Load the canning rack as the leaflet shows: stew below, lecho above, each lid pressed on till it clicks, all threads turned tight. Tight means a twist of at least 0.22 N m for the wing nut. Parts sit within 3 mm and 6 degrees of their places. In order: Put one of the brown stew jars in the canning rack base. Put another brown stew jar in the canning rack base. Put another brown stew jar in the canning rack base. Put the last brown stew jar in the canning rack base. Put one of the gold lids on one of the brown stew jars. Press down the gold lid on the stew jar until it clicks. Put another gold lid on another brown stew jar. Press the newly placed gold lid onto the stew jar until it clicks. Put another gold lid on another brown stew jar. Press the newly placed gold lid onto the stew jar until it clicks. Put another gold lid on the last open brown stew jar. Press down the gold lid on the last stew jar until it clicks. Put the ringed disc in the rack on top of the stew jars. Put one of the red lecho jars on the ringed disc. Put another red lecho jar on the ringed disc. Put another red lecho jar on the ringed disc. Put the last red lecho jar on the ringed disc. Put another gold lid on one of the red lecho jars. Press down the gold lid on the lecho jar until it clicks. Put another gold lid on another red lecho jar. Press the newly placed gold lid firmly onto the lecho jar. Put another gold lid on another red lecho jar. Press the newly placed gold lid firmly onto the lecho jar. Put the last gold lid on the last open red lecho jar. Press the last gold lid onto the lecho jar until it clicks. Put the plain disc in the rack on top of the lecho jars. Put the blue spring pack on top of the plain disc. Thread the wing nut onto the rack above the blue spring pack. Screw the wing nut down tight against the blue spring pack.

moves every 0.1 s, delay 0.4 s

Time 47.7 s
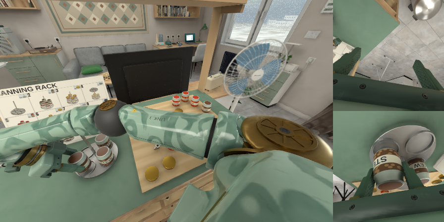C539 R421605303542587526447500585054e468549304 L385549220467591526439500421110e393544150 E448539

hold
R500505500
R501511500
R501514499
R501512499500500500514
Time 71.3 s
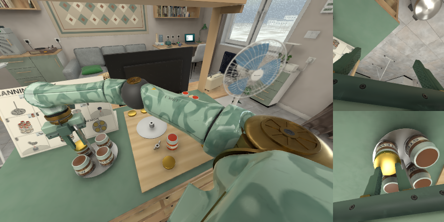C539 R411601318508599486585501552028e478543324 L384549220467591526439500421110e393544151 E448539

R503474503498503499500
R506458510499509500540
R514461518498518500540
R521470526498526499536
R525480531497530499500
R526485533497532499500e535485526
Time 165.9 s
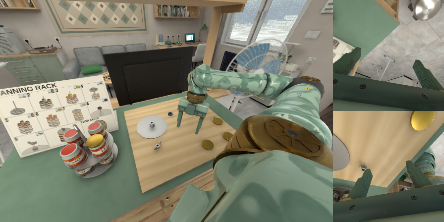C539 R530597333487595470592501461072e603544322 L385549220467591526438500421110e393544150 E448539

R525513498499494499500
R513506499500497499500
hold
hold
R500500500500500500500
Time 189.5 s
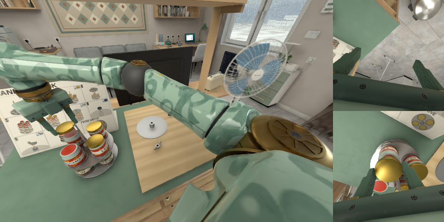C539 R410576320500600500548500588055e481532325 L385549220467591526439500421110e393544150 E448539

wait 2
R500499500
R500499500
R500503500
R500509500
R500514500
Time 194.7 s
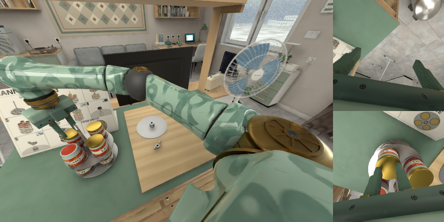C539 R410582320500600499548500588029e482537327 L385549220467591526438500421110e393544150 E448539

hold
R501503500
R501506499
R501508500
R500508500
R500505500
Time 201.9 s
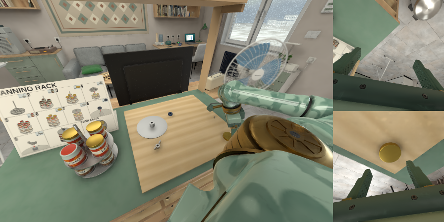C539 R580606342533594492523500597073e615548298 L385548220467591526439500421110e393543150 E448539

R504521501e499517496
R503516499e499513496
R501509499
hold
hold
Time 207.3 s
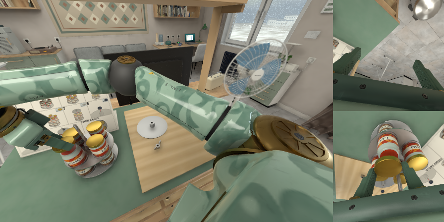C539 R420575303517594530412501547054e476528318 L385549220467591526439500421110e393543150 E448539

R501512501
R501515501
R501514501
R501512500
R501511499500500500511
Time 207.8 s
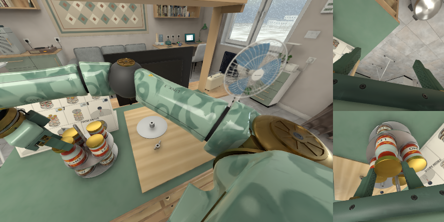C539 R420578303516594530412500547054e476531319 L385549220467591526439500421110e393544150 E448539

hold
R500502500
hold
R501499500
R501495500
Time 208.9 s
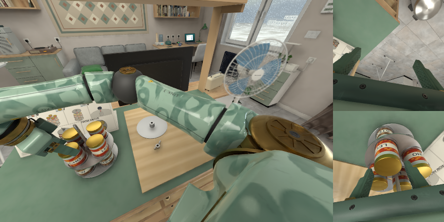C539 R420582304516594530412500547065e476533319 L385549220467591526439500421110e393544150 E448539

R500499500500500500463
hold
hold
hold
R501500500
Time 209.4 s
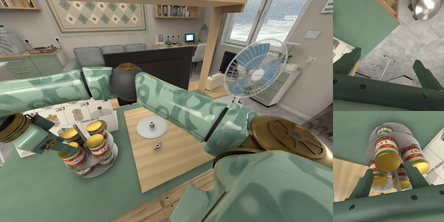C539 R420580304516594530412500547045e476532319 L385549220467591526439500421110e393544150 E448539

R502502502
R503505504
R502506503
R501506501
hold
R501503500
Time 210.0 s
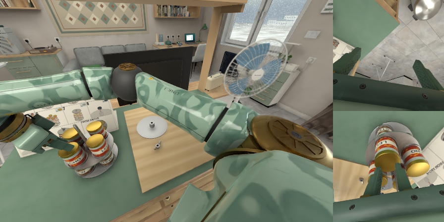C539 R421580304516594530412500547028e477533320 L385549220467591526439500421110e393544150 E448539

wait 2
R501506500
R501508500
R501511500
R501513500
hold
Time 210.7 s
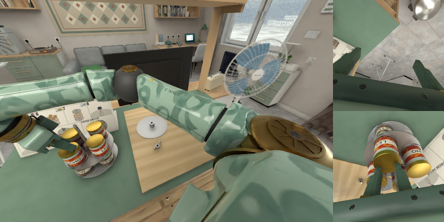C539 R421582305516594530412500547028e477534320 L385549220467591526439500421110e393544150 E448539

hold
R501503499
R501493499
R506484498498503501500
R515479497496507503518
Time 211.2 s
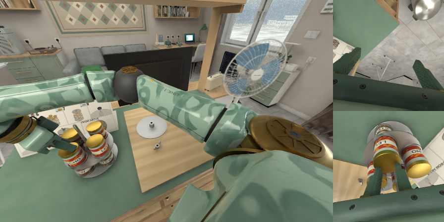C539 R420582305516594531412500547028e476535321 L385549220467591526439500421110e393544151 E448539

R532484498493515505500
R546493500490522507500
R551500506489526509500
R549503512490528510500
R542507520491528510500
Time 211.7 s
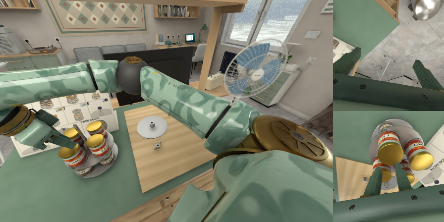C539 R428575304515596523418499557046e483528326 L385549220467591526438500421110e393544150 E448539

R536511528492529510500
R530514535494530510500
R526515539496530510500
R523516542497530511500
R522518544498530511500
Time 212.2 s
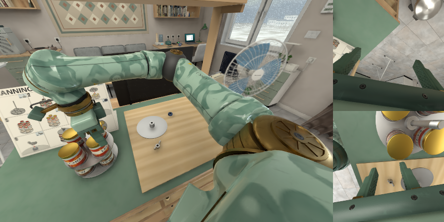C539 R452579314500600501461499592046e512531347 L385549220467591526438500421110e393544150 E448539

R522518544500529511500
R523519544502529512500
R525520542504529513500
R528522540505528513500
R529524538507527513500
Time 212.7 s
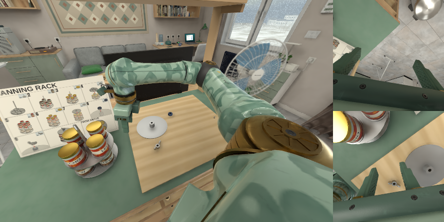C539 R463587335482598501510501600046e543542353 L385549220467591526438500421110e393544150 E448539

R528525536508526513500
R521521528507521510500
R513515518505514506500
R506509509503507503500
hold
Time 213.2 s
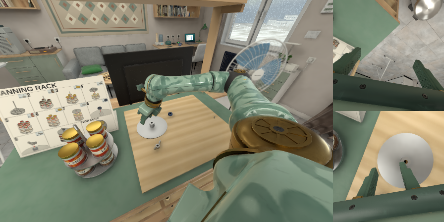C539 R478601358464589527561500579046e569546348 L385549220467591526438500421110e393544150 E448539

hold
hold
hold
hold
R499500499
hold
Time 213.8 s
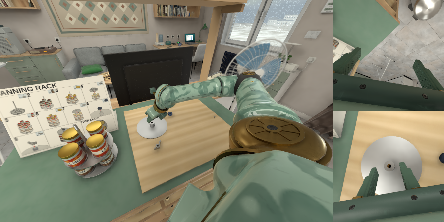C539 R481604362464587534568500573046e573547346 L385549220467591526439500421110e393544150 E448539

hold
hold
R499507501
R498514503
R497521504
R497523504
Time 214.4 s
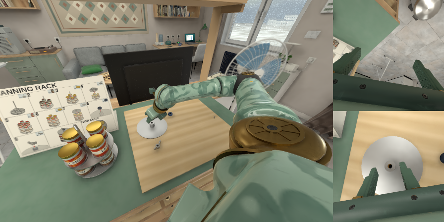C539 R480604362464587534568500573046e572547346 L385549220467591526439500421110e393544150 E448539

R497521503
R497515502
R499508501
hold
hold
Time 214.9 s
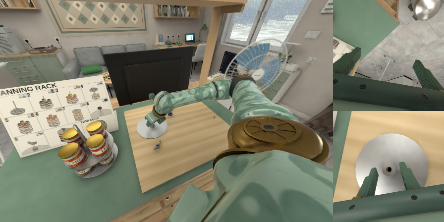C539 R479615364464587534568500573046e569550347 L385549220467591526439500421110e393544150 E448539

R500500499500500500468
hold
hold
hold
hold
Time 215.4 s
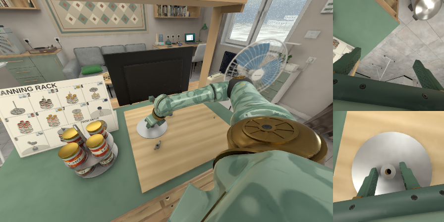C539 R478617364464587534568500573038e569551347 L385549220467591526439500421110e393544150 E448539

hold
R500491500
R499482499
R494469496501502500500
R489458490501503501500e491490504
R484454485500504501500e484490506
R481452483500504500500e476491508
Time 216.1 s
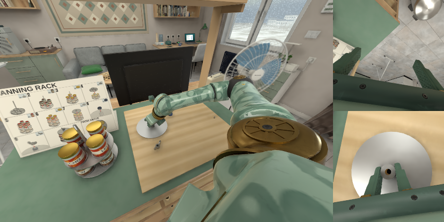C539 R478614364464587534568500573027e569550347 L385549220467591526438500421110e393543150 E448539

R480453483500505500500e471489509
R478453482501505500500e467486509
R477454481501505500500e465483508
R476455479500504501500e462479505
R474457478500504501500
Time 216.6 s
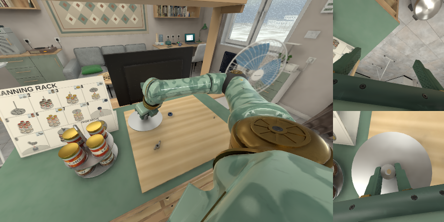C539 R470591357467587536574500568027e560546351 L385549220467591526439500421110e393544150 E448539

R471460477501504501500
R468466474501503500500
R465471471500503500500
R463478469
R461484468500502501500
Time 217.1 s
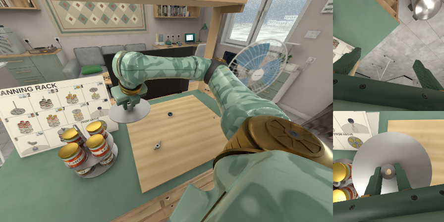C539 R457569345469587539579500561027e539534353 L385549220467591526439500421110e393544150 E448539

R461492468500503501500
R461498467500503501500
R465502469501503501500
R470503472501504501500
R481507482500503501500
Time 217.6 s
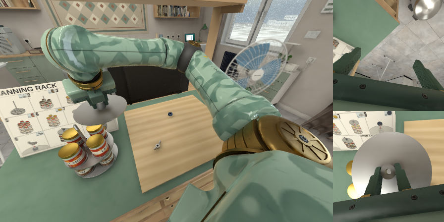C539 R436559329472587541582500557027e512522345 L385549220467591525439500421110e393544150 E448539

R492509492
R499507498
hold
hold
hold
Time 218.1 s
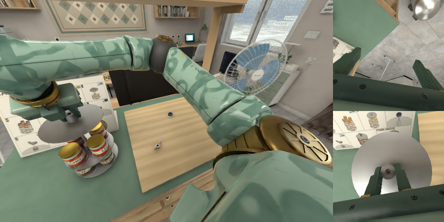C539 R423563318474587543585500553027e497521337 L385549220467591526439500421110e393544150 E448539

hold
hold
R501498500
hold
R501498500
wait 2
R500499498
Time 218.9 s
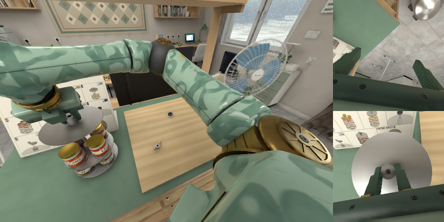C539 R423563318474587542585500553027e497521337 L385549220467591526439500421110e393544150 E448539

R499501497
R499505497
R500509498
R501511499
R501512500
R501510500
R501508499
R501504499
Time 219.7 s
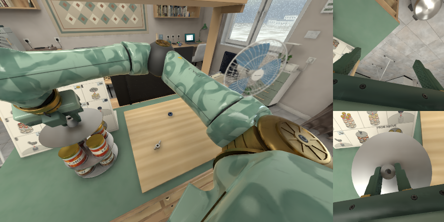C539 R423567317474587543585500553027e496524337 L385549220467591526439500421110e393544150 E448539

hold
hold
hold
R501504500
R501511500
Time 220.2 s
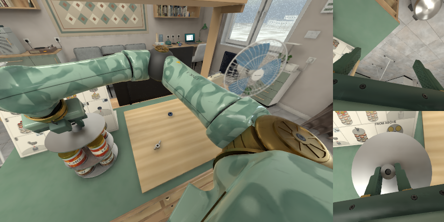C539 R423572317474587542585500553027e496526337 L385549220467591526439500421110e393544150 E448539

R501514499
R501513499
R501510499
R501509499500500500515
R501505500
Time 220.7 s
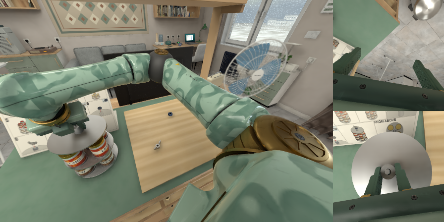C539 R423576317474587542585500553027e495529338 L385549220467591526439500421110e393544150 E448539

hold
hold
R500500499
hold
hold
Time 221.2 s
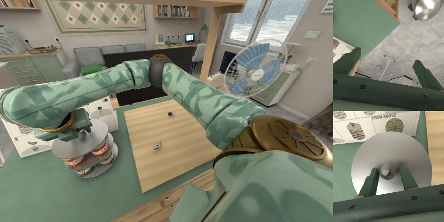C539 R423580317474587543585500553042e495531338 L385549220467591526439500421110e393544150 E448539

hold
R502489497
R505478495
R510466495
R518463499500500500504
R531474510
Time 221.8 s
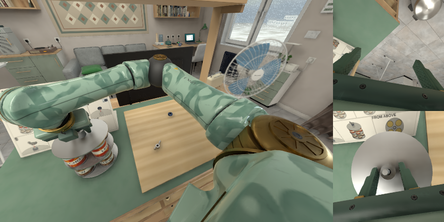C539 R423579317474587542585500553042e495530338 L385549220467591526439500421110e393544150 E448539

R543491521
R548504529
R548511532500499499500
R545515534
R543517536
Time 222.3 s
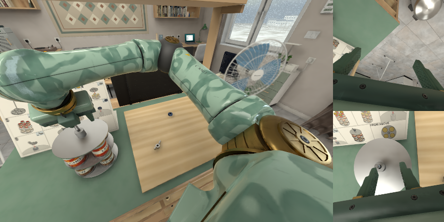C539 R436565320473586542585501553046e507521343 L385549220467591526438500421110e393544150 E448539

R542519538
R541520538
R539521539
R537521539
R537521538
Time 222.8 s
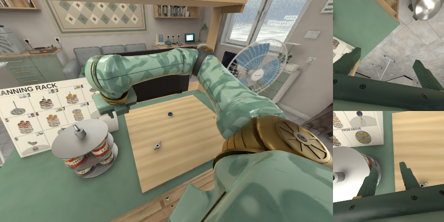C539 R459573338473587542584500554046e536531352 L385549220467591526438500421110e393544150 E448539

R537522538
R537524538
R536524537
R536525537
R537526536
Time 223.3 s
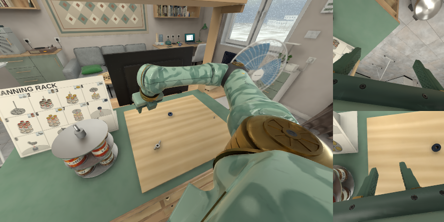C539 R479585359473587542584500554046e565541349 L385549220467591526438500421110e393544150 E448539

R536526534
R535526533
R528521526
R520514517500501500500
R510507509
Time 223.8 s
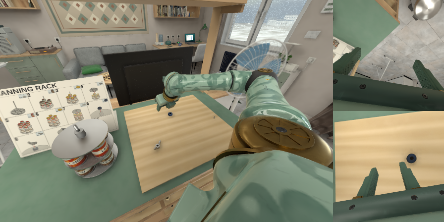C539 R498599379473587542584500554046e583543340 L385549220467591526438500421110e393544150 E448539

R503502503
R500500500501501500500
hold
R500499499500500500500
hold
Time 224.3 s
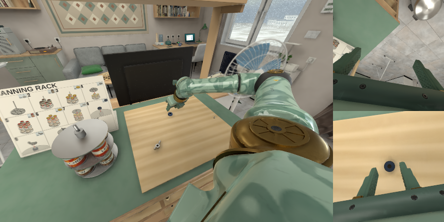C539 R507606388473587542585500553046e587542338 L385549220467591526439500421110e393544150 E448539

hold
hold
hold
R499500499
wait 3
R499507501
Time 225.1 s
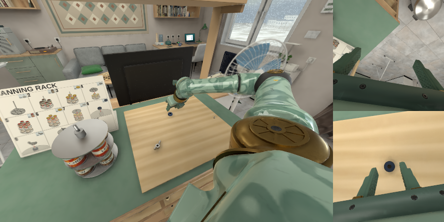C539 R507606388474587543585500553046e587542338 L385549220467591526439500421110e393544150 E448539

R498515503
R497521505
R497523505
R497521504
R498516503
R499509502
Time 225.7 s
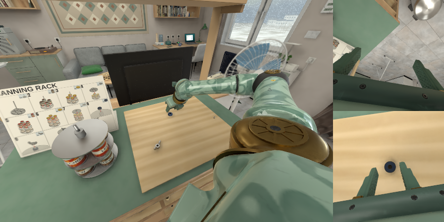C539 R506610388474587542585500553046e585543339 L385549220467591526439500421110e393544150 E448539

hold
hold
R501500500500500500470
hold
hold
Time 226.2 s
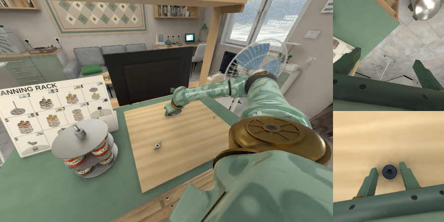C539 R504619390474587543585500553046e582545341 L385549220467591526439500421110e393544150 E448539

hold
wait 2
R500491500
R499482498
R492472491
R484465483
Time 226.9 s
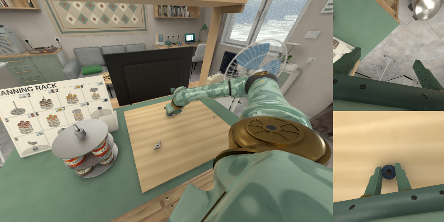C539 R505619390473587543585500553027e582545341 L385549220467591526439500421110e393544150 E448539

R477463476
R473464473
R471464471
R469465469
R468468469e471496515
